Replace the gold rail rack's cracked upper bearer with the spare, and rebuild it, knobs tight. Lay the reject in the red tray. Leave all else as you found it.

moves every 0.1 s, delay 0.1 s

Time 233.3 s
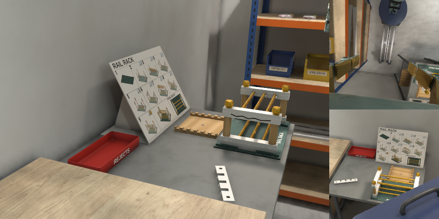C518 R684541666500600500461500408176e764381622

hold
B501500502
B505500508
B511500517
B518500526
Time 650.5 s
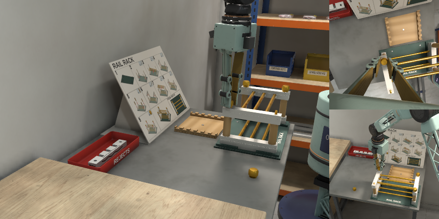C518 R556584536500600500573500568026e635427586

R500501500500542500500
R500501500500542500500
R500501500500542500500
R500501500500542500500
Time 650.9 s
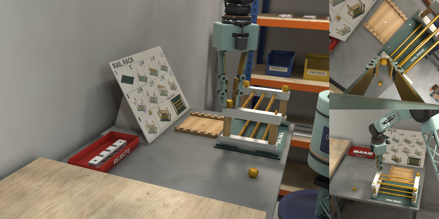C518 R556584536500600500599500514026e635427586

R500501500500542500500
R500501500500542500500
R500501500500542500500
R500501500500542500500
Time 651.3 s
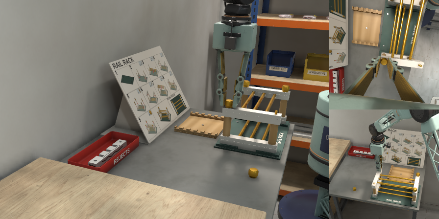C518 R556584536500600500585500447026e635427586

R500501500500543500500
R500501500500543500500
R500501500500542500500
R500501500500542500500
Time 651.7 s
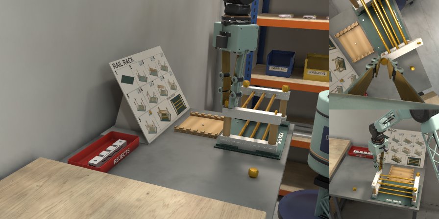C518 R556584536500600500538500407026e635427586

R500501500500542500500
R500501500501542500500
R500501500501542500500
R500501500500542500500
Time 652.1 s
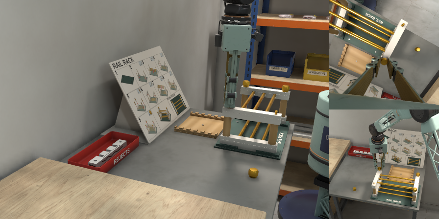C518 R556584536500600500477500403026e635427586

R500501500500542500500
R500501500500542500500
R500501500500542500500
R500501500500540500500
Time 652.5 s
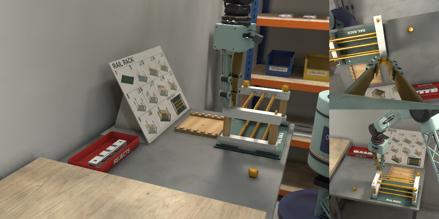C518 R556584536500600500430500428026e635427586

R500501500500537500500
R500501500500535500500
R500501500500534500500
R500501500500534500500
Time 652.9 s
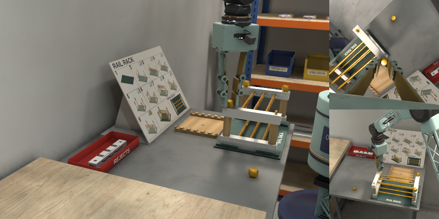C518 R556584536500600500403500474026e635427586

R500501500500535500500
R500501500500535500500
R500501500500535500500
R500500500500528500500
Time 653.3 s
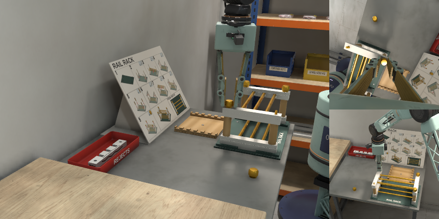C518 R556584536500600500404500528027e635427586

R500500500500515500500
hold
hold
R500500500500501500515
hold
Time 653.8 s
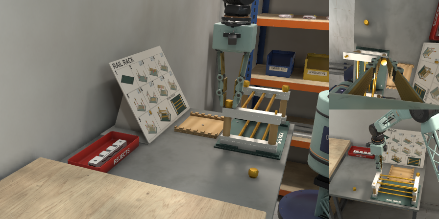C518 R556584536500600500408500540027e635427586

hold
hold
R500498500
R500492500
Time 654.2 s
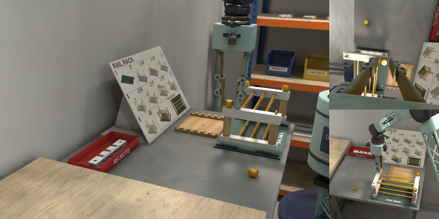C518 R556584536500600500409500541042e635427586

R500484500
R501478499500497500500
R501478495500493500503
R503487485501484500500
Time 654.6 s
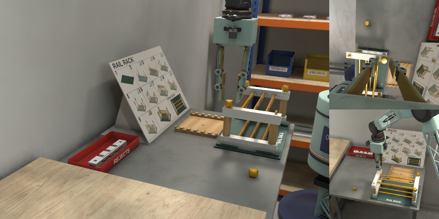C518 R557577536500600500408500538042e639424588

R504498475501476500500
R505507469501469500500
R505511470500465500500
R504514471499463499500
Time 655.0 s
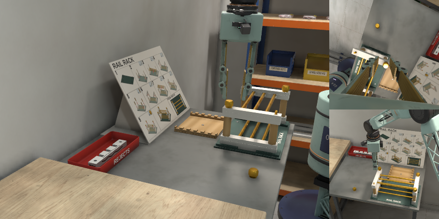C518 R559577526500600501400499502045e639427581

R504514474499463499500
R504514475499464500500
R504514476499464500500
R504513477499464500500
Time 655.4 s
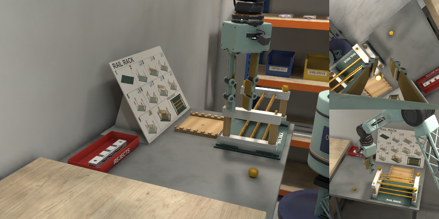C518 R561582515500600501413501450045e636431573

R503515478499464500500
R504514478499464500500
R503515479499464500500
R504516478499463500500
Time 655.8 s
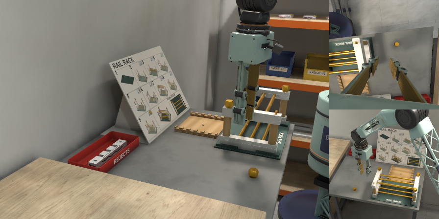C518 R563589506500600501451501413045e635435566

R504516479499464500500
R504517479499464500500
R504518478499464500500
R504519477499464500500
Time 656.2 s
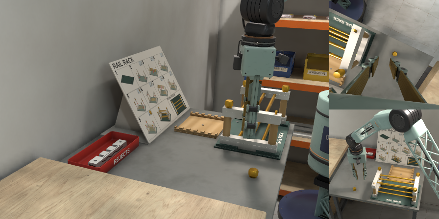C518 R565596497500600501502501400045e633440559

R503522477499464500500
R504526477499465500500
R504526480499467500500
R502524486499476500500
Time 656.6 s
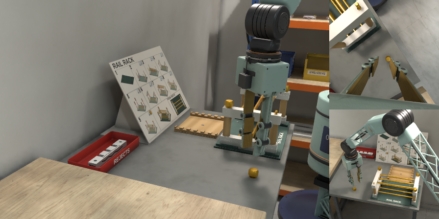C518 R567604488500600501547501411045e631445553

R501518493499486500500
R500509498
R500503500498499501500
hold
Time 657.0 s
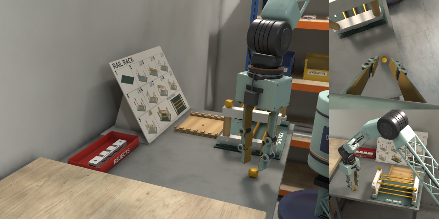C518 R568612484500600501567501426045e629449548

R500500500499500500500
hold
hold
R501509500
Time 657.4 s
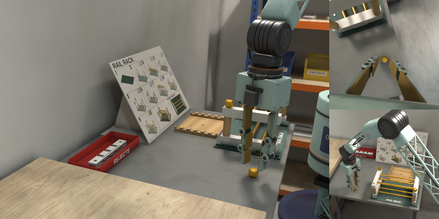C518 R568612485500600500567500426045e629449549

R501517500
R500520500
R500514501500500500470
R500507501
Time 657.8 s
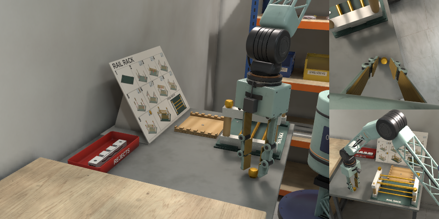C518 R568618485500600500567500426045e627452546

R500503500
hold
hold
hold
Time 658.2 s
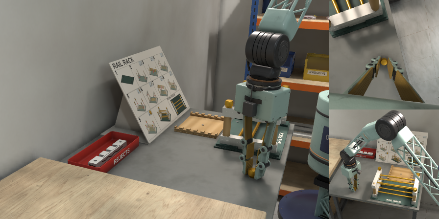C518 R568619485500600500567500426026e626452546

hold
hold
R501492501500497500500
R502483502500491500500
R505473507500480500500
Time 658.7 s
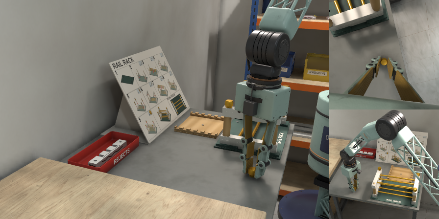C518 R568616485500600500571500430026e628451548

R508470512500470500500
R510471515501465500500
R511474515501465499500
R510477514501464499500
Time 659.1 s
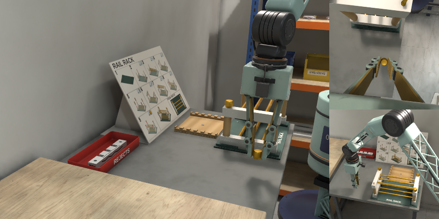C518 R572604491499600499595501470026e634441555

R510478515501464499500
R510480515501464499500
R510481514501464499500
R510481514501464499500
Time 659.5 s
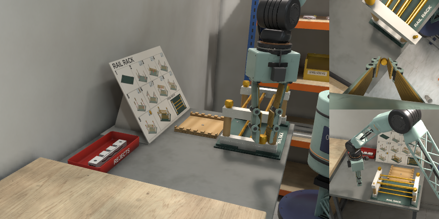C518 R575596496499600499599501516026e638436560

R509481515501464499500
R509482515501464500500
R510483515501464500500
R512483516501464499500
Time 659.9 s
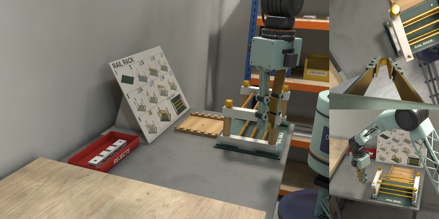C518 R580588504499600499572501569026e645429569

R511482516501464499500
R512483517501464499500
R512482517501464499500
R514483520501464499500
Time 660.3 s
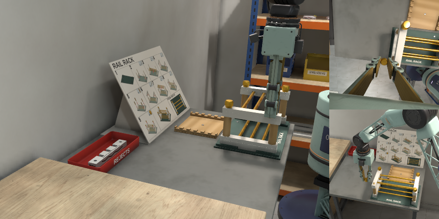C518 R584581510500600499534501594026e649424574

R515485521501464499500
R515491522501468500500
R514499520501473500500
R509508514501480499500
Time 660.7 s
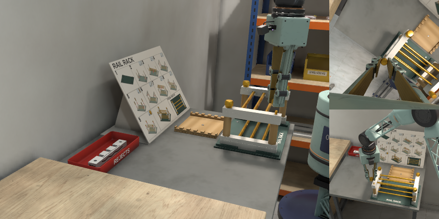C518 R590577520499600499481501598026e657418584

R504513506501488499500
R501510501501495499500
R500503500
hold
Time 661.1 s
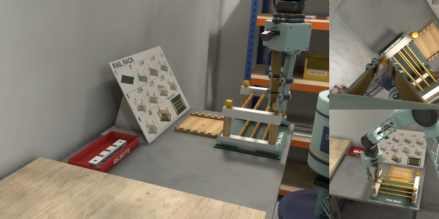C518 R591580522500600500470500595026e656419583

hold
hold
R500501500
R500503500
R500504500
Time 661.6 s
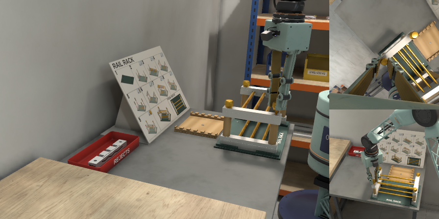C518 R591581522500600500470500595026e656419583

R500505500
R500505500
R500504500
R501503500
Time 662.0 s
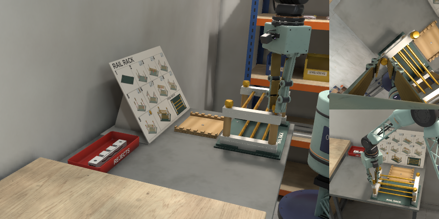C518 R591583522500600500470500595026e655419582

hold
R500501500
R500500500
hold
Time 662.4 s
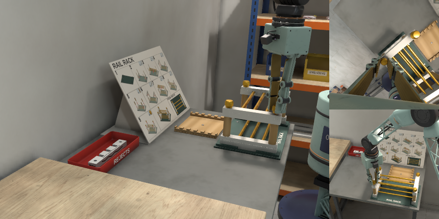C518 R591583522500600500470500595026e655419582

hold
hold
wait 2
R500500500500517500500
R500501500500534500500
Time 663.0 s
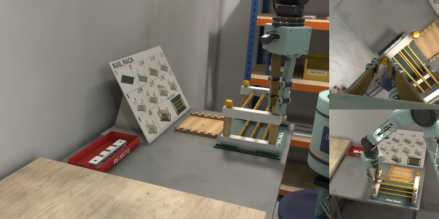C518 R591583522500600500472500596026e655419582

R500501500500542500500
R500501500500542500500
R500501500500542500500
R500501500500542500500
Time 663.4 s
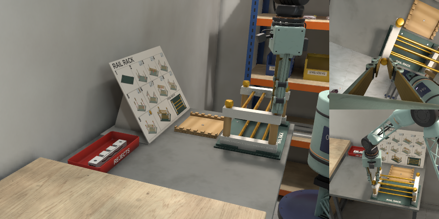C518 R591583522500600500531500595026e655419582

R500501500500542500500
R500501500500542500500
R500501500500542500500
R500501500500542500500
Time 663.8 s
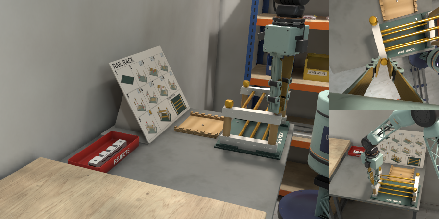C518 R591583522500600500581500559026e655419582

R500501500500542500500
R500501500500542500500
R500501500500542500500
R499501500500542500500
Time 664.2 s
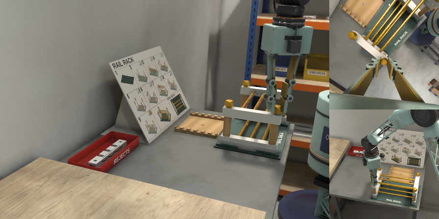C518 R591583522500600500600500502026e655419582

R499501500500542500500
R499501500500542500500
R500501500500542500500
R500501500500543500500
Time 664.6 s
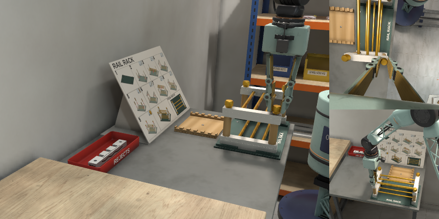C518 R591583522500600500582500443026e655420582

R500501500500542500500
R499501500500542500500
R499501500500542500500
R499501500500542500500
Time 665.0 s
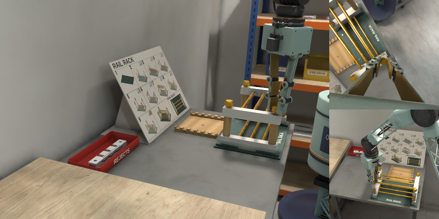C518 R591583522500600500534500406026e655420582

R500501500500542500500
R500501500500542500500
R500501500500542500500
R499501500500542500500
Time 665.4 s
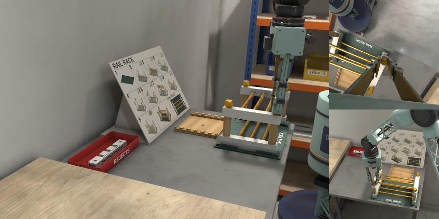C518 R591583522500600500473500404026e655420582

R499501500500543500500
R500501500500542500500
R500501500500542500500
R500501500500542500500
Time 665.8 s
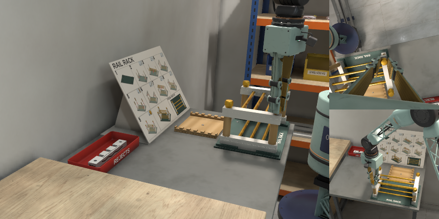C518 R591583522500600500427500432026e655420582

R500501501500542500500
R500501501500542500500
R500501500500543500500
R500501500501538500510
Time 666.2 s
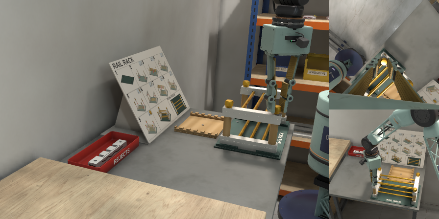C518 R591583522500600499400500495026e655419582

R500501500501522500500
R500501500500508500500
hold
hold
